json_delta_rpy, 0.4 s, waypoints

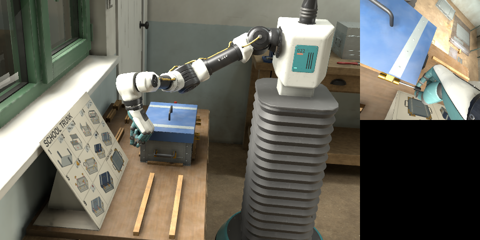R 394 -608 118, -3 -38 -92, 15 91 -38, 0, tips 14 36 124, 17 57 125, 6 44 65, -9 38 59, -20 38 54. Base. Camera 1708 -339 765, -92 -8 -38, -11 99 4

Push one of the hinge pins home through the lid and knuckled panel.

{"arm": {"position": {"x": -11.1, "y": -0.1, "z": -0.6}, "rotation": {"roll": 0.2, "pitch": 0.1, "yaw": 0.5}, "thumb": {"thumb_x": 2.4, "thumb_y": 15.1, "thumb_z": -5.2}, "index": {"index_x": 1.4, "index_y": -14.8, "index_z": -6.1}, "middle": {"middle_x": -0.1, "middle_y": 0.0, "middle_z": -0.3}, "ring": {"ring_x": -0.2, "ring_y": -0.1, "ring_z": -0.5}, "little": {"little_x": 0.3, "little_y": -0.3, "little_z": 0.5}}, "base": {"forward": 0.0, "left": -0.2, "turn_left": 0.0}}
